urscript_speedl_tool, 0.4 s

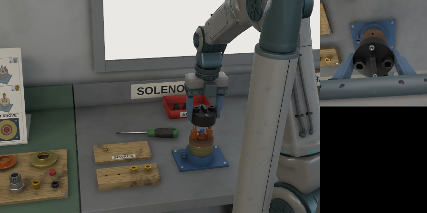R 138 574 1043, 0 100 0, 98 0 20, 71. Base. Camera 730, 1 47 88, 100 -3 0

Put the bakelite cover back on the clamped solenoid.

speedl(in_tool([0.001, 0.000, 0.058, 0.00, 0.00, 0.00]), a=5)
rq_move(113)
set_base([0.000, 0.000, 0.000])
